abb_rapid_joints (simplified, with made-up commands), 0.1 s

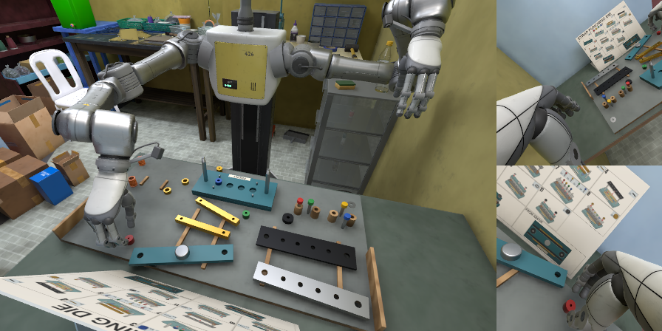R joints 81 27 -56 46 -121 64 -151, 844 -55 53, -1 0 -100, 100 10 -1, 28, tips 15 28 134, 25 72 135, 7 73 135, -11 43 71. L joints -3 84 48 126 91 -98 31, 429 521 274, 0 0 -100, -100 0 0, 104, tips 9 10 133, 25 -112 135, 7 -113 135, -11 -113 131. Torso joints 621. Base. Camera 1085 298 517, -75 -20 -63, -27 96 2
T_ROB_R: MoveAbsJ [81.0,27.3,-56.2,45.8,-121.3,64.1,-150.8], v10, fine, tool0;
T_ROB_R: g_MoveTo 27.9;
T_ROB_R: Set_thumb [14.9,28.4,133.8];
T_ROB_R: Set_index [25.3,72.5,135.1];
T_ROB_R: Set_middle [7.0,72.6,135.1];
T_ROB_R: Set_ring [-10.7,43.3,71.1];
T_ROB_L: MoveAbsJ [-3.2,84.4,47.8,125.9,91.4,-98.3,31.4], v10, fine, tool0;
T_ROB_L: g_MoveTo 103.7;
T_ROB_L: Set_thumb [8.8,9.9,133.1];
T_ROB_L: Set_index [24.9,-112.5,134.8];
T_ROB_L: Set_middle [6.5,-112.6,135.3];
T_ROB_L: Set_ring [-11.4,-113.2,131.3];
Set_torso [620.8];
Set_base [0.0,0.0,0.0];

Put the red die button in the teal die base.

T_ROB_R: MoveAbsJ [80.8,27.1,-56.6,45.7,-121.8,63.6,-150.4], v50, fine, tool0;
T_ROB_R: Set_thumb [14.8,28.6,133.8];
T_ROB_R: Set_index [25.3,73.2,135.1];
T_ROB_R: Set_middle [6.9,73.2,135.3];
T_ROB_R: Set_ring [-10.3,43.9,71.1];
